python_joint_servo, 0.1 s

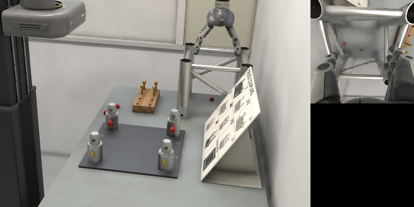R joints -50 67 -37 63 -121 -73 34, 657 373 271, 0 -1 -100, -100 0 0, 147, tips 0 -85 178, 30 85 179, 0 85 179, -30 83 179. Torso joints 978. Base. Camera 629 -1359 775, -12 91 -41, 99 15 4
arm.servo_j([-0.879, 1.165, -0.641, 1.097, -2.118, -1.272, 0.590])
arm.gripper.move(0.147)
arm.move_thumb(0.000, -0.085, 0.178)
arm.move_index(0.030, 0.085, 0.179)
arm.move_middle(0.000, 0.085, 0.179)
arm.move_ring(-0.030, 0.083, 0.179)
torso.move(0.978)
base.move(0.000, 0.000, 0.000)

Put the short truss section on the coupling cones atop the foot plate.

arm.servo_j([-0.877, 1.190, -0.637, 1.092, -2.114, -1.247, 0.578])
arm.gripper.move(0.152)
arm.move_thumb(0.000, -0.090, 0.176)
arm.move_index(0.030, 0.088, 0.178)
arm.move_middle(0.000, 0.087, 0.178)
arm.move_ring(-0.030, 0.087, 0.178)
